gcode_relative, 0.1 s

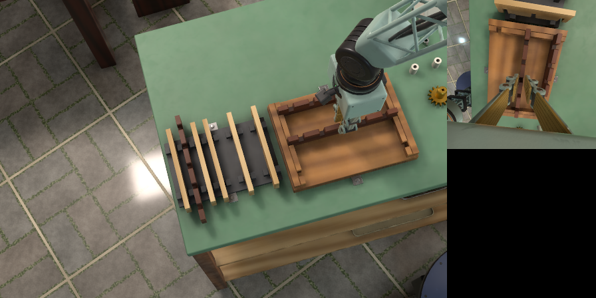R 417 -522 932, 0 0 -100, -1 -100 0, 19. Camera 737 -59 2228, -2 -34 -94, -96 26 -7

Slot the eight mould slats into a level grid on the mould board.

G91 G1 X21.2 Y-0.5 Z8.9 A0.0 B0.0 C-5.3 S18.7
